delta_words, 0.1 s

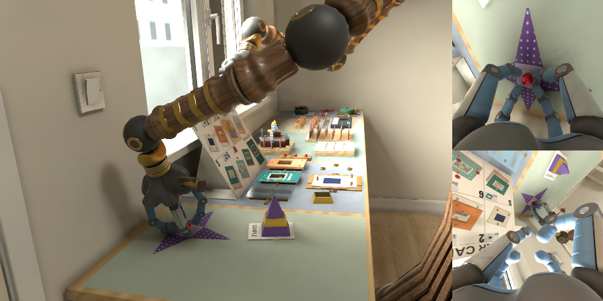R 9 151 1172, -31 79 -53, -40 -62 -68, 14, tips 0 0 178, 34 0 132, 0 34 132, -34 0 132. L -139 417 911, 20 92 33, 28 27 -92, 39, tips 0 29 178, 30 0 179, 0 -30 179, -30 -1 178. Base. Camera 444, -2 25 97, 100 7 0

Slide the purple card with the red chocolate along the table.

R right 0 open 1t500500500i500500500m500501500r500500500 L away 1 tipaway 0 open 5t500505502i500500500m500500500r499501501 B500500500
